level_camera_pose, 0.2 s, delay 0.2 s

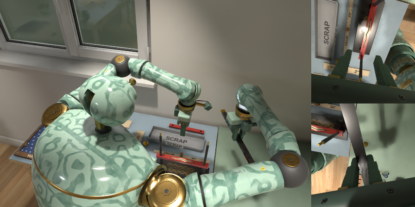R 318 717 655, 0 100 -1, 99 0 15, 17. L 111 739 724, -2 100 1, -28 0 -96, 45. Base. Camera 1032, -1 64 77, 100 1 0
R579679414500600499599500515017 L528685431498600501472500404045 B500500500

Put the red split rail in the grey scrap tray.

R579679414500600499599500516000 L534685425499600501472501404045
